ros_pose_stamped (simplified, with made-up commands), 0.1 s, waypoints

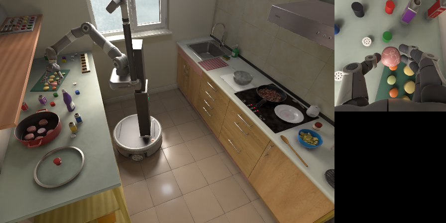R 690 65 88, 4 57 -82, 96 21 20, 51, tips 0 -37 176, 30 30 177, 0 37 178, -30 109 169. Base. Camera -294 1589 1122, -3 -73 -68, -100 4 0
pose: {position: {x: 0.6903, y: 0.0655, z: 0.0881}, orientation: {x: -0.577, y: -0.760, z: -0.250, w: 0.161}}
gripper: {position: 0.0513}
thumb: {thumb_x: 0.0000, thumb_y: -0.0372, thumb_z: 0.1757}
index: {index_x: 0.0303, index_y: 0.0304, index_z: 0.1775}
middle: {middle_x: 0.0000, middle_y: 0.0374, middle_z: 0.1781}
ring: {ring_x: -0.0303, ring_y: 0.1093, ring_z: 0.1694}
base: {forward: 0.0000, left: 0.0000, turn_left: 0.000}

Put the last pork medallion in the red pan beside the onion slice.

pose: {position: {x: 0.6387, y: 0.1525, z: 0.1046}, orientation: {x: -0.364, y: -0.865, z: -0.258, w: 0.228}}
gripper: {position: 0.0365}
thumb: {thumb_x: 0.0000, thumb_y: -0.0328, thumb_z: 0.1748}
index: {index_x: 0.0303, index_y: 0.0310, index_z: 0.1776}
middle: {middle_x: 0.0000, middle_y: 0.0305, middle_z: 0.1770}
ring: {ring_x: -0.0303, ring_y: 0.1112, ring_z: 0.1684}
base: {forward: 0.0003, left: 0.0000, turn_left: 0.001}
